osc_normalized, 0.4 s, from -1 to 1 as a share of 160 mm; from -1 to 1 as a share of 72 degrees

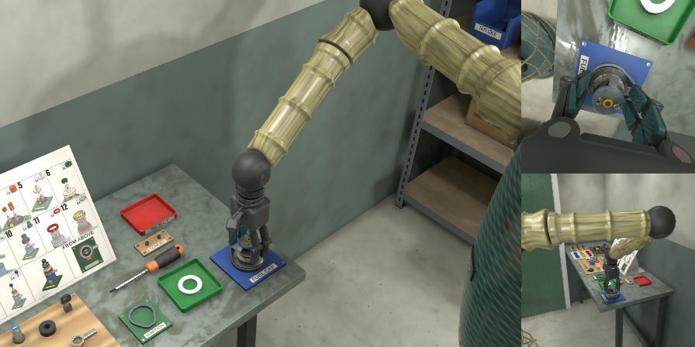R 628 -285 62, -1 0 -100, 82 -58 0, 65. Camera 410 780 1201, 14 -75 -64, -98 -22 4

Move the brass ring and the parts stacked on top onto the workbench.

[0.000, -0.003, -0.005, 0.000, 0.000, 0.000, 0.17]
